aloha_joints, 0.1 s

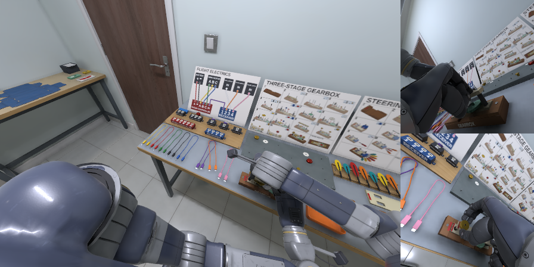R joints 23 67 -84 113 33 -102 82, 441 -41 83, 0 0 -100, 100 -8 0, 18, tips 15 29 124, 24 62 125, 6 62 125, -11 43 56, -22 42 51. L joints -73 31 -1 60 -94 -93 90, 432 -150 72, 80 26 -54, -50 -18 -84, 0, tips 21 -43 80, 17 -46 124, 6 -43 74, -10 -40 66, -22 -38 60. Torso joints 509. Base. Camera 105 34 573, 64 31 -70, 43 -90 0
[-1.276, 0.544, -0.016, 1.042, -1.645, -1.615, 1.565, 0.00, 0.021, -0.043, 0.080, 0.017, -0.046, 0.124, 0.006, -0.043, 0.074, -0.010, -0.040, 0.066, -0.022, -0.038, 0.060, 0.400, 1.169, -1.458, 1.970, 0.571, -1.782, 1.429, 0.19, 0.015, 0.029, 0.124, 0.024, 0.062, 0.125, 0.006, 0.062, 0.125, -0.011, 0.043, 0.056, -0.022, 0.042, 0.051, 0.509, 0.000, 0.000, 0.000]

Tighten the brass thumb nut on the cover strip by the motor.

[-1.275, 0.539, -0.013, 1.030, -1.635, -1.616, 1.570, 0.00, 0.021, -0.044, 0.081, 0.020, -0.035, 0.119, 0.006, -0.043, 0.075, -0.010, -0.041, 0.066, -0.022, -0.039, 0.061, 0.483, 1.177, -1.478, 1.997, 0.610, -1.646, 1.268, 0.21, 0.015, 0.027, 0.124, 0.024, 0.064, 0.125, 0.006, 0.063, 0.125, -0.010, 0.043, 0.057, -0.021, 0.042, 0.051, 0.509, 0.000, 0.000, 0.000]
